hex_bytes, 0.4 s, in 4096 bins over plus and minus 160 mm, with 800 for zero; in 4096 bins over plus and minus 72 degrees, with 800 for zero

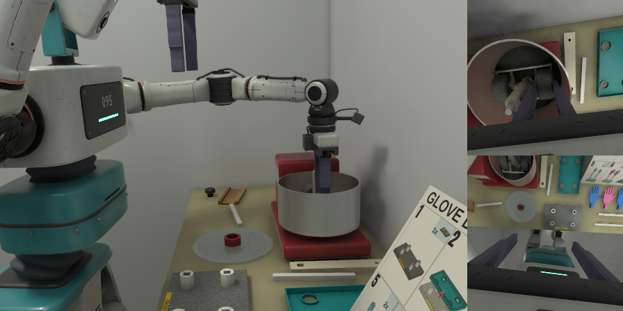R -98 -4 859, 0 100 0, -9 0 -100, 128. L 205 332 980, 0 100 0, 1 0 -100, 35. Base. Camera 1281, -1 22 98, 100 5 0

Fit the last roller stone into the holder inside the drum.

80080080080080080000080480B877800800800CDC800800800
